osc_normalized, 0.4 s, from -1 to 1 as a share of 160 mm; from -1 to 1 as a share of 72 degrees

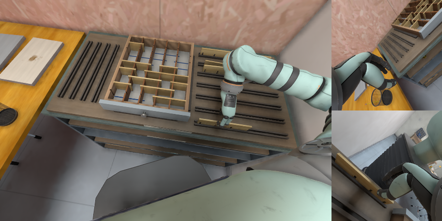R 269 -289 105, 0 0 -100, -90 43 0, 25, tips 13 21 104, 18 58 105, 4 58 105. L 403 390 228, 0 0 -100, -90 43 0, 25, tips 13 -20 104, 18 -58 105, 3 -58 105. Base. Camera 123 -19 586, 42 -15 -89, -27 -96 4

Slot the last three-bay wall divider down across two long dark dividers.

[-0.012, -0.003, -0.055, 0.001, -0.001, 0.009, 0.37, 0.000, 0.000, 0.000, 0.000, 0.000, 0.000, 0.000, 0.000, 0.000, 0.000, 0.000, 0.000, 0.000, 0.000, 0.000, 0.37, 0.000, 0.000, 0.000, 0.000, 0.000, 0.000, 0.000, 0.000, 0.000, 0.000, 0.000, 0.000]
